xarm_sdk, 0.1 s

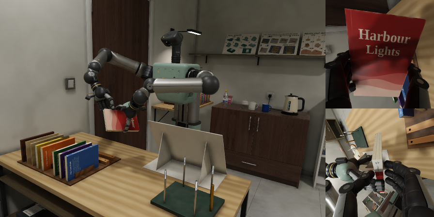R 572 -47 306, -13 67 -73, -9 -74 -66, 22, tips 0 -21 144, 23 19 146, 0 19 146, -23 19 146. L 539 11 254, -10 -74 -66, 26 62 -74, 125, tips 0 74 145, 23 -68 147, 0 -68 147, -23 -69 147. Base. Camera 1349 1002 592, -74 -64 -21, -66 75 4
right.set_servo_cartesian([572.1, -47.5, 306.4, -137.7, 8.8, 1.2])
right.set_gripper_position(150)
right.move_thumb(0.0, -21.0, 144.3)
right.move_index(23.0, 19.0, 146.1)
right.move_middle(0.0, 19.0, 146.4)
right.move_ring(-23.0, 19.3, 146.1)
left.set_servo_cartesian([539.4, 11.0, 253.7, -132.0, 7.6, 165.6])
left.set_gripper_position(842)
left.move_thumb(0.0, 74.5, 145.1)
left.move_index(23.0, -67.6, 147.1)
left.move_middle(0.0, -68.2, 146.8)
left.move_ring(-23.0, -68.8, 146.6)
base.move(0.0, 0.0, 0.0)

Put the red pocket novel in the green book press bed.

right.set_servo_cartesian([577.0, -59.6, 319.5, -137.8, 9.9, -1.8])
right.set_gripper_position(194)
right.move_thumb(0.0, -24.8, 144.3)
right.move_index(23.0, 22.5, 146.1)
right.move_middle(0.0, 22.5, 146.3)
right.move_ring(-23.0, 22.6, 146.1)
left.set_servo_cartesian([547.5, 32.3, 251.7, -133.9, 8.3, 162.8])
left.set_gripper_position(741)
left.move_thumb(0.0, 41.4, 152.0)
left.move_index(23.0, -50.7, 150.3)
left.move_middle(0.0, -51.2, 150.1)
left.move_ring(-23.0, -50.9, 150.0)
base.move(0.0, 0.1, 0.0)
